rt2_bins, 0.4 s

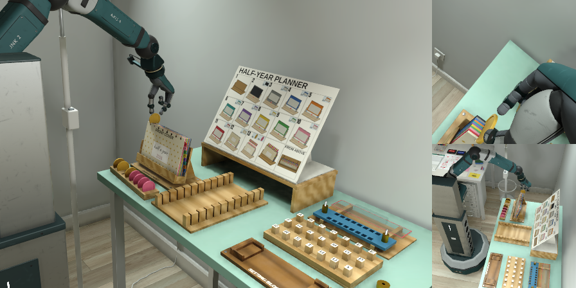R 201 -606 202, 9 24 -97, 0 -97 -24, 13, tips 15 27 124, 16 66 124, 7 43 69. Base. Camera -998 163 603, 71 -62 -34, -64 -76 5

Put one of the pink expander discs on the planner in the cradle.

0 103 154 143 117 130 128 164 128 118 129 128 139 129 128 128 131 128 128 128
